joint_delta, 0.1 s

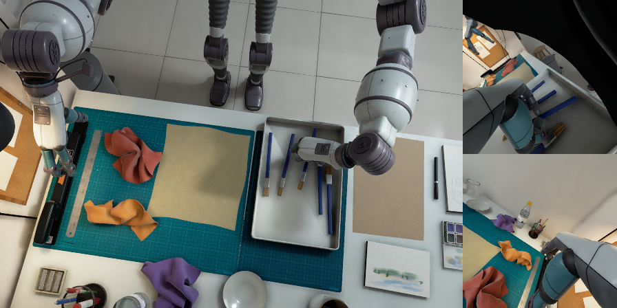R joints 37 27 -2 109 25 -91 10, 707 -339 226, 0 0 -100, 100 0 0, 119, tips 21 -14 152, 30 130 154, 6 130 155. L joints 35 34 -19 87 75 -92 -81, 600 278 26, 0 0 -100, 14 99 0, 0, tips 24 -44 132, 27 -70 135, 9 -55 80. Torso joints 529. Base. Camera 924 78 1038, -29 -3 -96, -14 99 1

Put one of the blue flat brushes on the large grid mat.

Ri500500500m500500500 L504506504517507489516500t501495498i501505498m500500500 B500500500
